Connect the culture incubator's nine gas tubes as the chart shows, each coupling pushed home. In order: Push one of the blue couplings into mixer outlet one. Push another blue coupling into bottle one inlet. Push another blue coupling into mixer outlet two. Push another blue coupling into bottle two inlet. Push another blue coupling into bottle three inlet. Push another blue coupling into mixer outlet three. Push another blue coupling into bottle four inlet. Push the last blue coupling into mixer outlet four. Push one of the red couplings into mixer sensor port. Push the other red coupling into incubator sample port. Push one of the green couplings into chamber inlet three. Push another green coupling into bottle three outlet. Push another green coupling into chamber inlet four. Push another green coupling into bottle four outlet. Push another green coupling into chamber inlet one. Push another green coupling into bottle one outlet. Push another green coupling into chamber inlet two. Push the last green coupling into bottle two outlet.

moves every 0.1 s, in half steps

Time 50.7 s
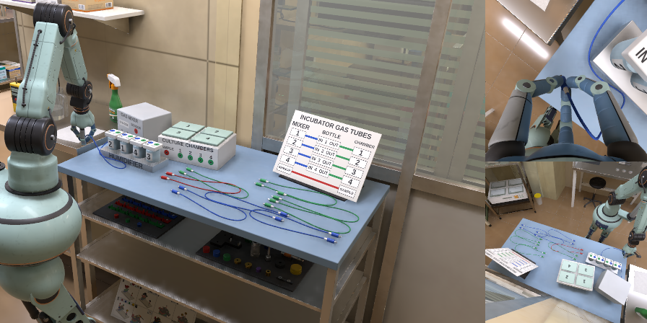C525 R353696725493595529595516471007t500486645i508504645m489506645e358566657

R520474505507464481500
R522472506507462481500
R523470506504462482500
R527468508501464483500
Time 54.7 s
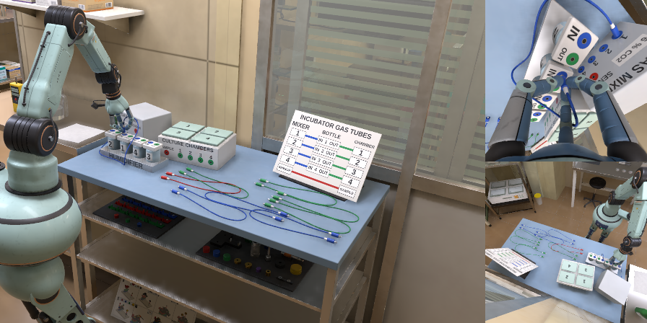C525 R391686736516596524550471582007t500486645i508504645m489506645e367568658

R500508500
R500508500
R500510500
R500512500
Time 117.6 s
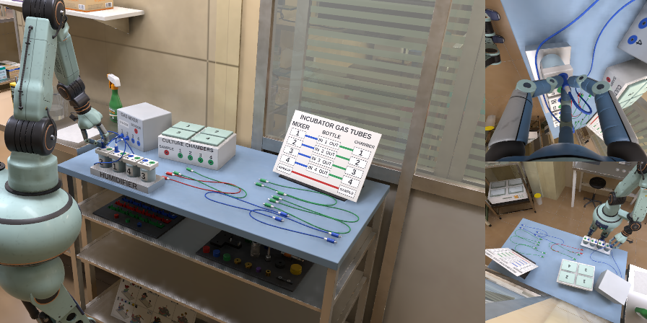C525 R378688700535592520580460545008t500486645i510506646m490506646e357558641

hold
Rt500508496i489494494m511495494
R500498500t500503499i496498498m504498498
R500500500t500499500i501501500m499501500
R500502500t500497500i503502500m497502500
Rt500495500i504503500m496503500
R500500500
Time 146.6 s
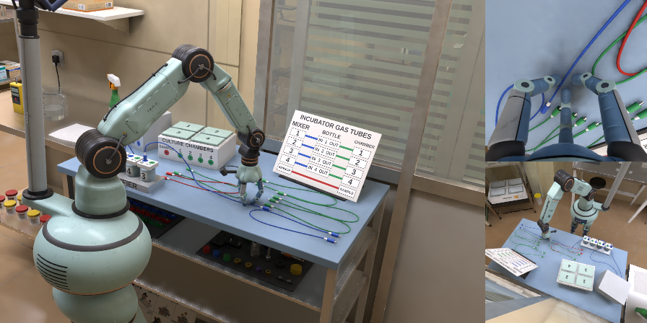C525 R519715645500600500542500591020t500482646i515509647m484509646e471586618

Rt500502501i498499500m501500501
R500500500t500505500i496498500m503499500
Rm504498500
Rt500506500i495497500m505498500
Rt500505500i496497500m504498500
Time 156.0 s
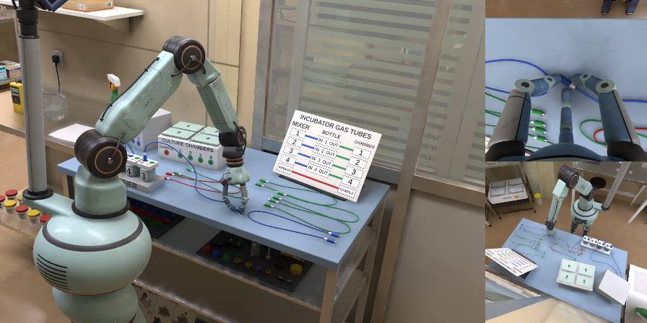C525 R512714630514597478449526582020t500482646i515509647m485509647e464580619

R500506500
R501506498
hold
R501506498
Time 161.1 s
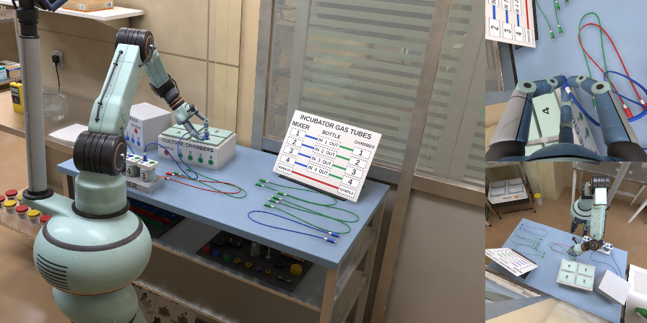C525 R474678704566573484425564482007t500487645i509505645m490506645e424581644

R415486557494478498500
R411488551496480499500
R411490549497480497500
R408490546498480496500
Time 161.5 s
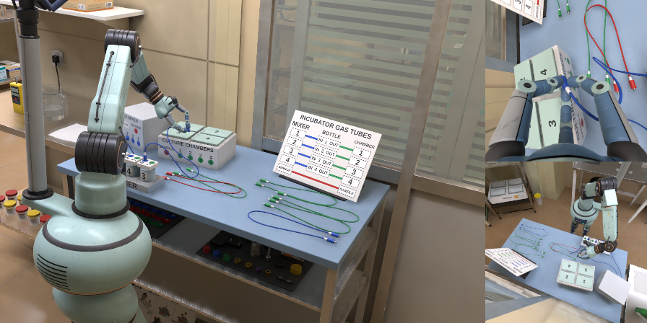C525 R454675716570571492430564468007t500487645i509505645m490506645e413583648

R408492543500480497500
R405494541500480497500
R403498540500482497500t500515492i473489481m526489482
R401502538501482496500
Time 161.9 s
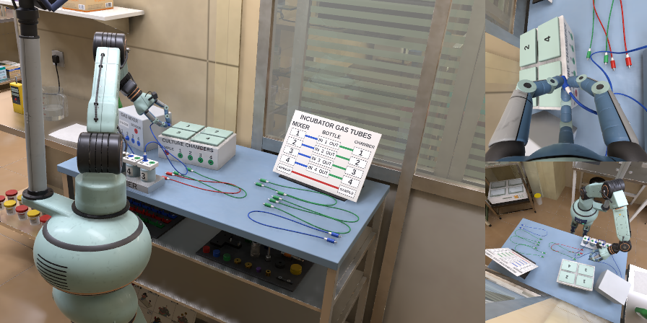C525 R433674725572570502437566459007t500487645i509505645m490506645e403586650

R404504535502482494500
R401510535502480494500
R405514534504480495500
R404522535505480494500
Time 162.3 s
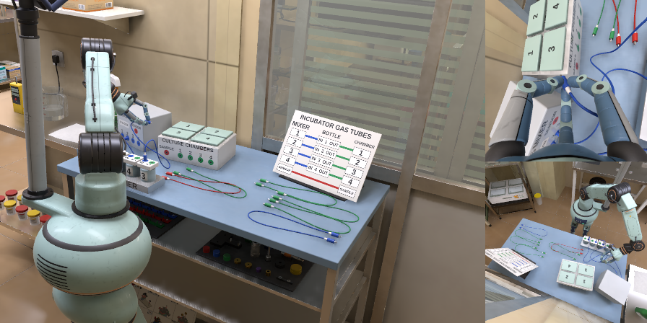C525 R412676732574566514447570452007t500487645i509506645m490506645e391591652

R408530536509480492500
R413544537509478492500
R423554538510476490500
R434566536513474490500t500514492i472489480m527489481
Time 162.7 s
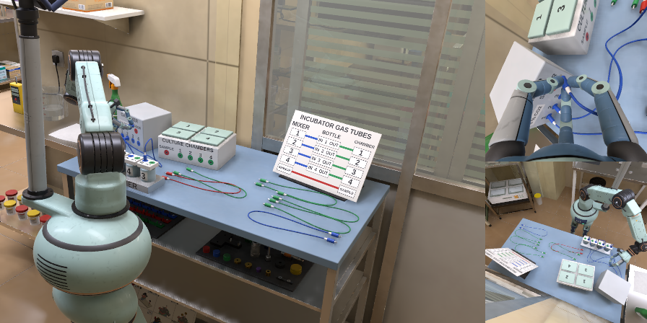C525 R394686741575559531460576449007t500487645i509506645m490506645e380602655

R447576534513474490500
R462576528513476490500
R475574524514476493500
R485564519512478495500
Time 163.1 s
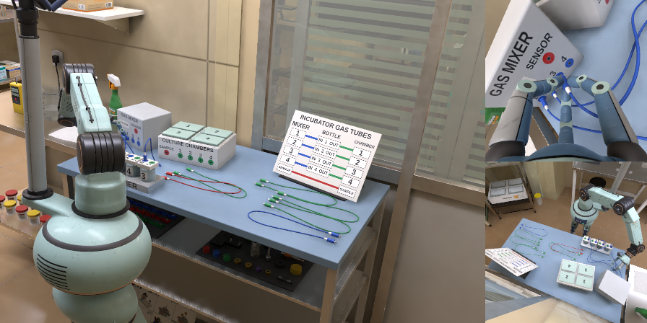C525 R386702748571551548474583451007t500487645i509506645m490506645e373614658

R493552515509484495500
R497538510507488495500
R499528507505490497500
R499516504t500516491i476486482m524486483
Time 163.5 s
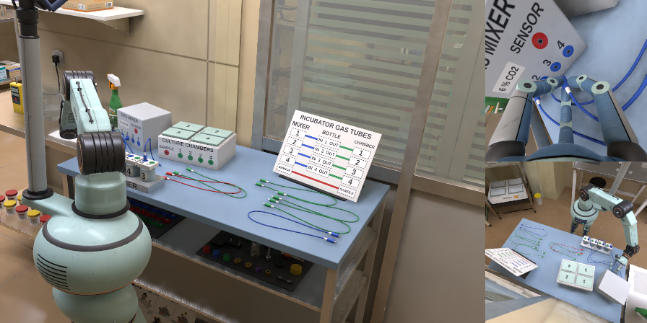C525 R385709750569546556481586453007t500487645i509506645m490506645e372620659

hold
hold
hold
R503500503
R508498506
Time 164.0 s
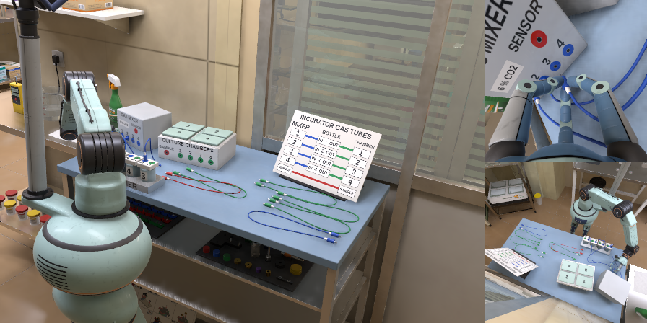C525 R385709750568546557481586453007t500487645i509505645m489505645e372621660

R509498508
R509498508
R509500508
R508500509
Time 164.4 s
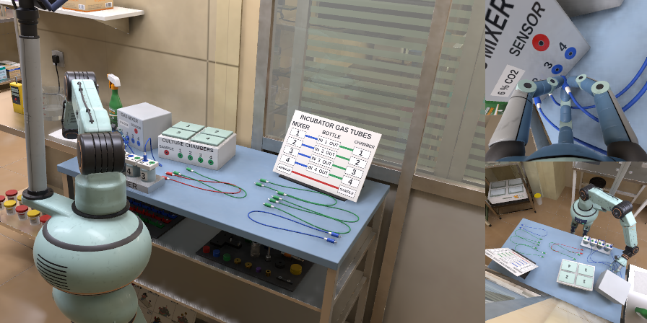C525 R387709752568546557481586453007t500487645i509505645m489505645e374621660

R508498509
R508498509
R508500509
R508500506
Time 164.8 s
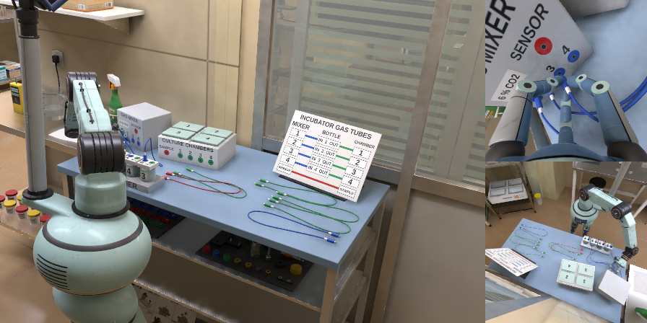C525 R389709754568546557481586453007t500487645i509505645m489505645e375622661

R508500506
R506500508
R505502507
R506502505
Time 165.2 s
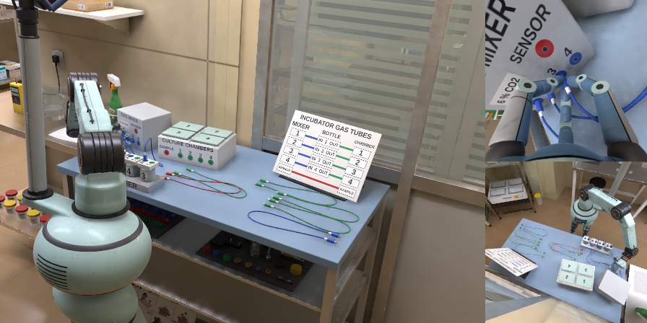C525 R390709755568546557481586453007t500487645i509505645m489505645e375622661

R508502506
R509502508
R509504508
R511504509
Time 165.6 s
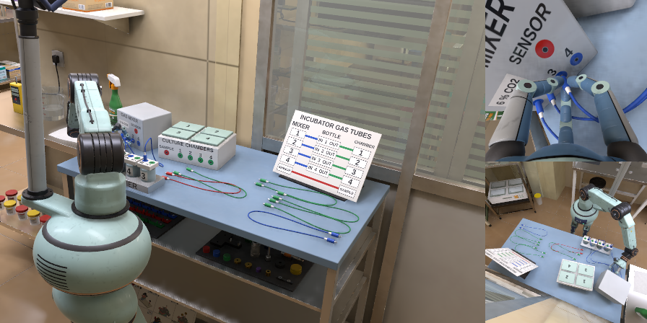C525 R390709756568546557481586453007t500488644i509505645m490506645e376623662

R512504510
R512504510
R514504511
R515504513
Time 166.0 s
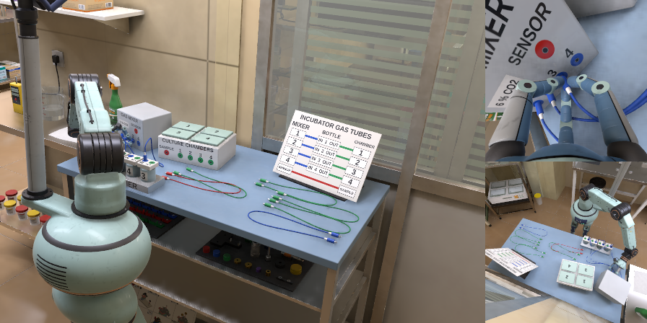C525 R391709756568546557481586453007t500488644i509506645m490506645e376623662

R517504514
R519504515
R519504515
hold
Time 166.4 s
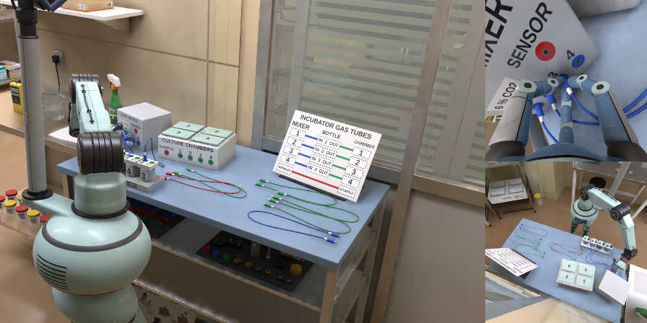C525 R392709757568546557481586453007t500489643i509506645m489507645e377624662

hold
R509504508t500513493i477486483m523486484
R506502502t500511495i479487486m521487486
R501502498t500510495i481488487m520488487
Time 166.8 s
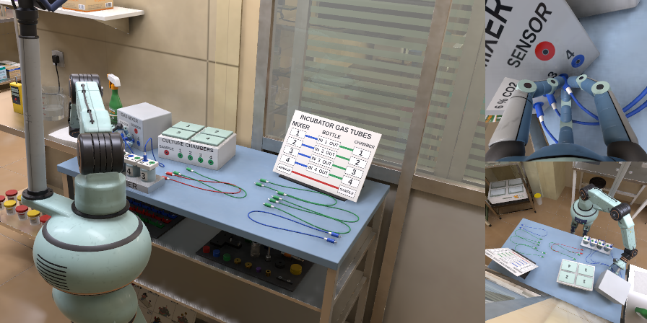C525 R392709757568546557481586453007t500488644i509506646m489506646e377624662

R498502496t500510495i482489488m519489488
Rt500509496i483490489m518490489
R500502497
R500502497500500500500m517491490
Ri484491490
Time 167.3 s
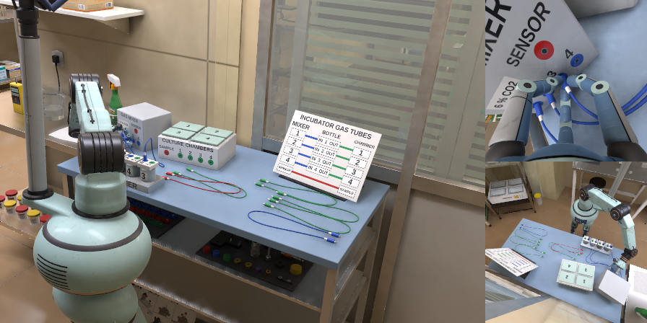C525 R391709757568546557481586454008t500487645i510505646m489505646e376624662

Rt500510495i484492490
R503500500t500506497i489495493m511495493
Rt500498500i500501498m501501498
R502500501t500493501i508505500m494505500
Rt500492502i509506501m493505501
Rt500492502i509506501m493505501
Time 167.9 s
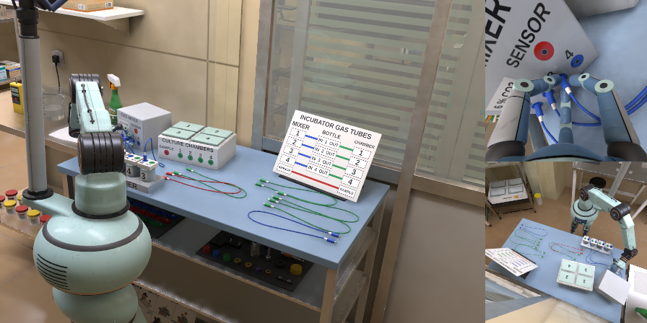C525 R392709757568546557481586453018t500482645i515508646m485507645e376624662

R497500497t500495502i504503501m494505502
R494500495t500495502m495505501
R491498492
R488492490i499499500
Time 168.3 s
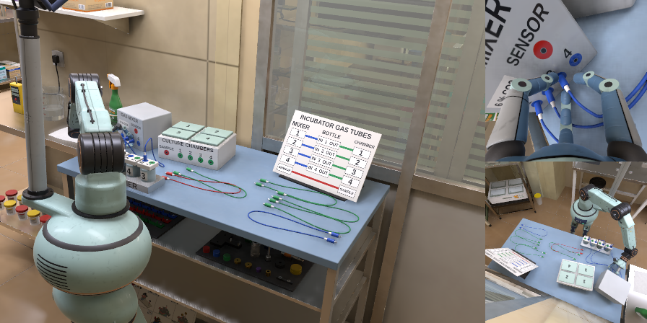C525 R391709756568546557481586453028t500477647i519511647m481511646e376623662

R485486490t500501500
R484476492t500502499
R484466492
R487444484498508506500m500499500
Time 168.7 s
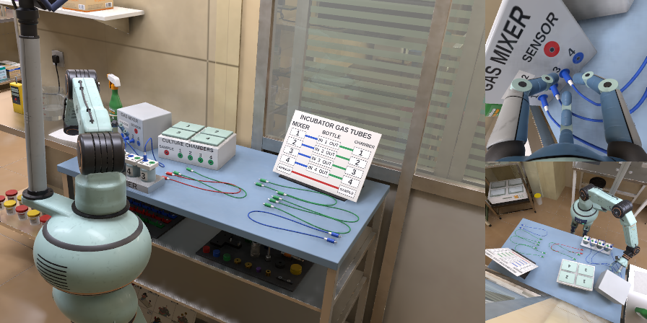C525 R387704754568546557481586453028t500479647i518510646m479513647e374618660

R493422474495516512500m502498500
R508392468492524516500
R529374462489528522500m502498500
R569376448488532524500
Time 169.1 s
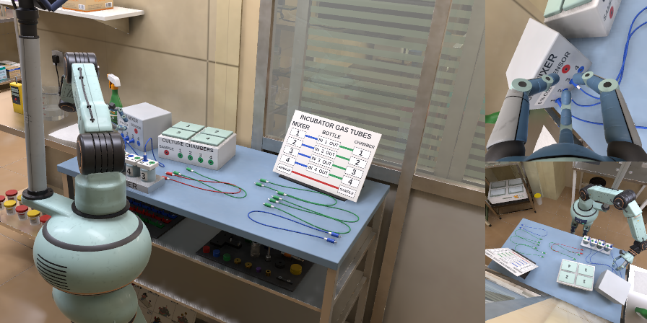C525 R389683746570557544464581453027t500479646i518510646m481511647e378601654

R605386431487536525500
R631416419487536525500
R646444410485534524500
R654468404487532523500
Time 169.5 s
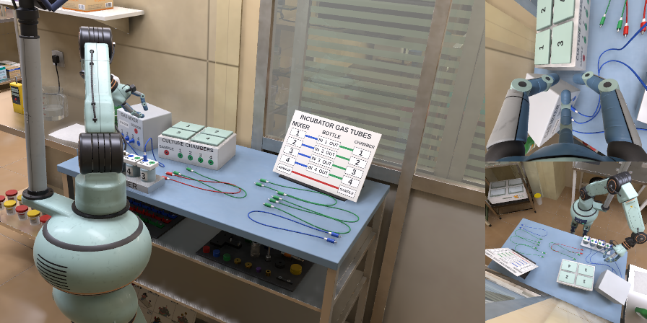C525 R415665729566572522439568459026t500479646i518510646m481510647e396579643

R655484402489532520500
R655494399490532518500
R650502398492530516500
R650506395493528515500
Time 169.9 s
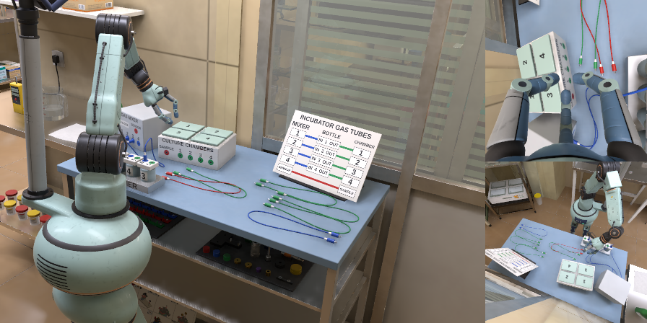C525 R447664707557582504423556470026t500479646i518510646m481510647e413568631

R648510391494528513500
R644514393496526515500
R646518392497526513500
R645518389498526512500
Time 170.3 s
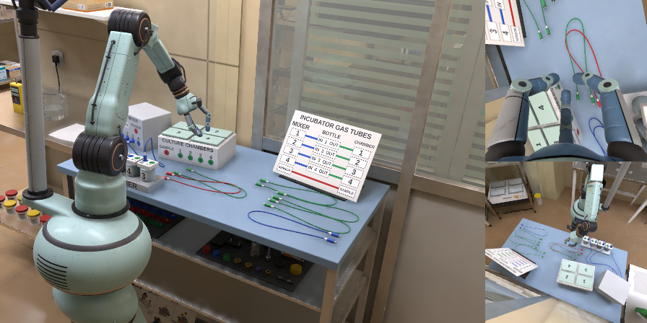C525 R479667684547588491412546485026t500479646i518510646m481510647e426563622

R642522386500526510500
R638524385499524507500
R639526381499524507500
R638528383502524507500
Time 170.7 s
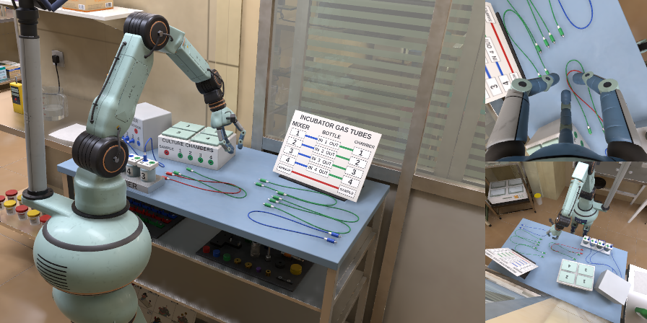C525 R509672659538591483408539501026t500479646i518510646m481510647e440564616

R633530384503524505500
R633534379505524504500
R631538377506522502500
R630542376506522502500
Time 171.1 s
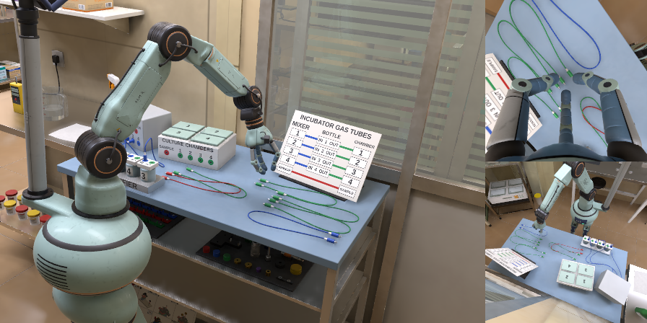C525 R537679633530593481408534519026t500479646i518510646m481510647e457571610

R624548380506522502500t500501500m501500500
R618556382507522501500t500503499i495497498m505497498
R612562385510520500500t500503500i498499500m503499500
R599564398510518500500t500504499i494497498m506497498
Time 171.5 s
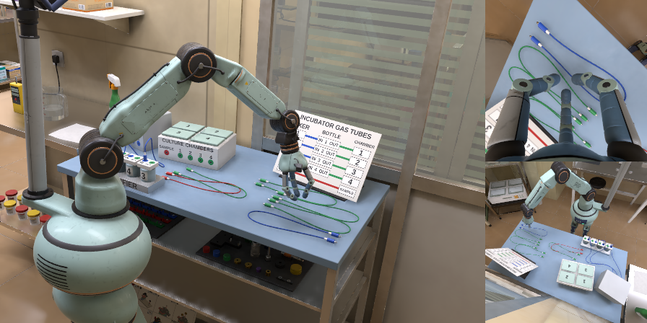C525 R563691608525595482411529536020t500481646i516509646m484509646e477583601

R584566413508516499500t500501501i500500501m500500501
R563562433507514498500t500503499i495497498m505497498
R545556451507510498500t500499501i502501501m498501501
R531546468506506499500
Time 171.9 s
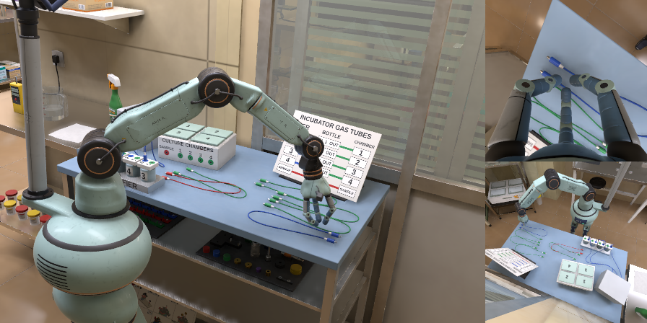C525 R577704592522596486416526547014t500484646i513507645m487507645e490598592

R520532482503504500500
R509518492
hold
hold
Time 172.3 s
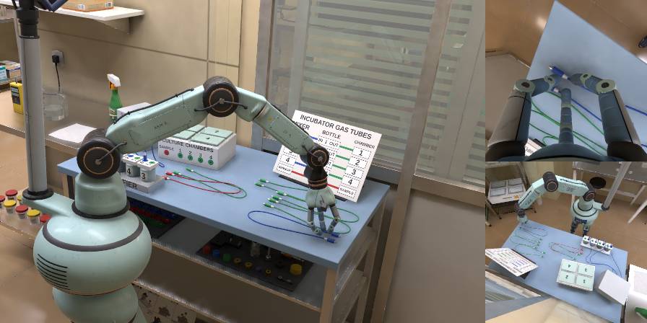C525 R580708590522597487416526548020t500482647i515509646m485509646e492602591

R500500500
hold
R504502498
R507506498
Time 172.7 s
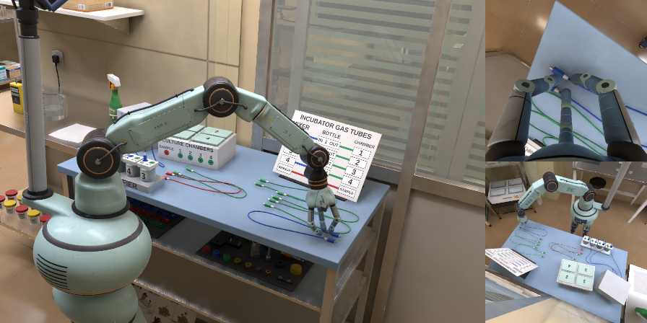C525 R580708590522597487416526548020t500482647i515509646m485509646e492603591

R508508496
R510508498
R510506498
R508506496
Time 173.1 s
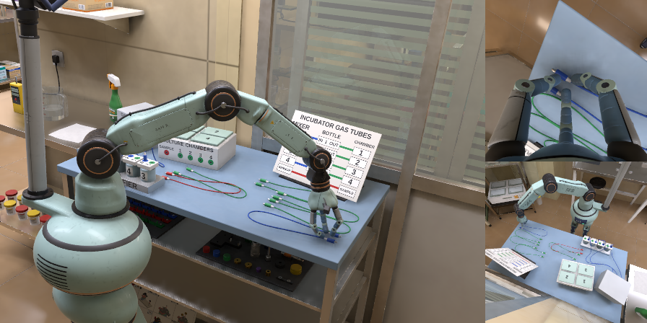C525 R582710589522597487416526548020t500482647i515509646m485509646e494605590

R508506496501498498500
R508508496
R508508496
R508506496
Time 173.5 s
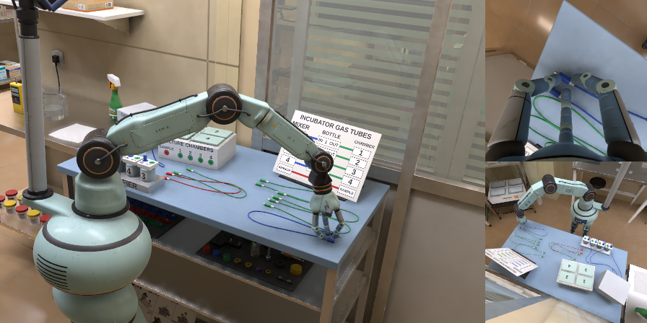C525 R584712588523597487416526548020t500482647i515509646m485509646e495607590

R506506499
R502508501
R500508500
R500506500
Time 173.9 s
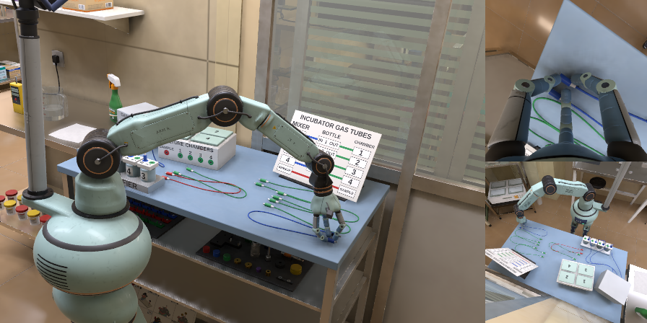C525 R585713588523597488416526548020t500482647i515509646m485509646e496609590

R500506500
R500506500
R500508500
R500500500
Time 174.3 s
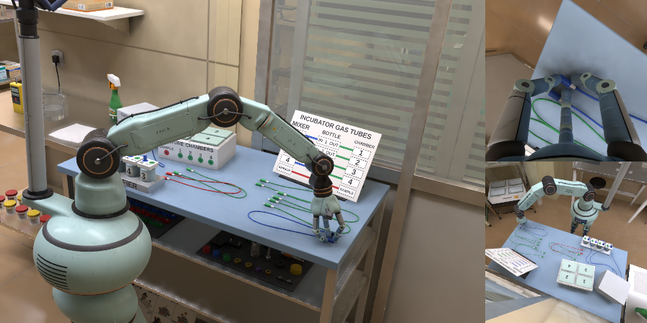C525 R585714588523596487416526548020t500482647i515509646m485509646e496610590

hold
hold
hold
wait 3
R500504500
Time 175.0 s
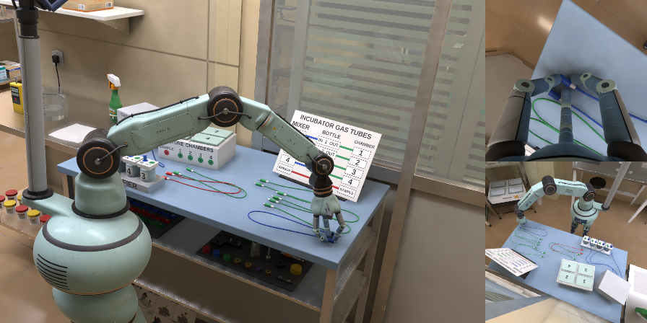C525 R585714588523597487416526548020t500482647i515509646m485509646e496609590

R500508500
hold
hold
R501506498
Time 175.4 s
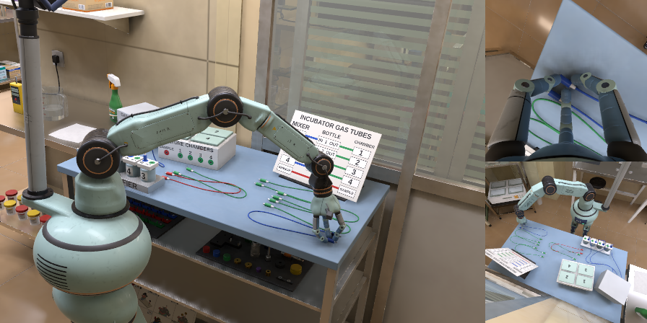C525 R585714588523596487416526548020t500482646i515509646m485509646e496610590

R503506497
R503508497
R503508497
hold
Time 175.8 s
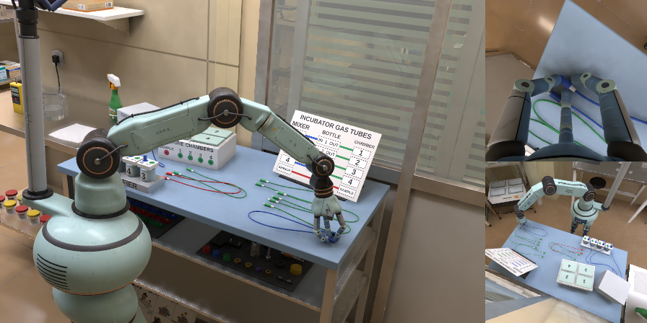C525 R585714588523596487416527548020t500482646i515509646m485509646e496610590

R501506498
hold
hold
hold
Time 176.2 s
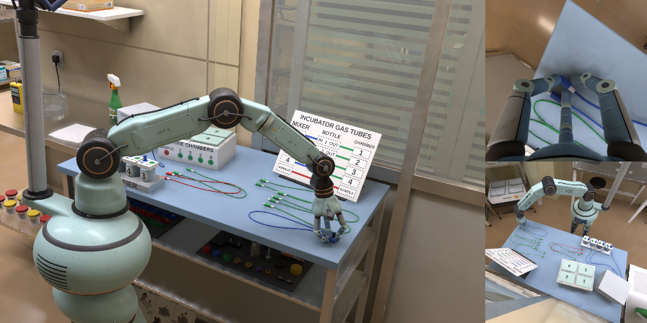C525 R586714588523596487416527548020t500482647i515509646m485509646e496610589

hold
Ri496498500m504498500
hold
Rm504497500
Ri496498500m500499500
Rt500505498i494497497m506496497
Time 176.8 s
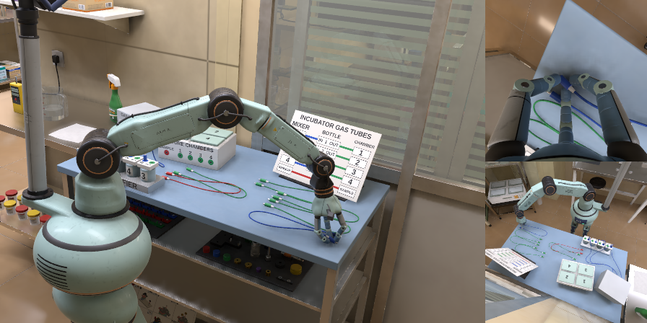C525 R585714588523596487416527548016t500482647i513507647m487507647e496610589

Rt500506498m508496496
R500504500
R500496500t500506498i495497497
R497486500t500507497i493496496m508496496
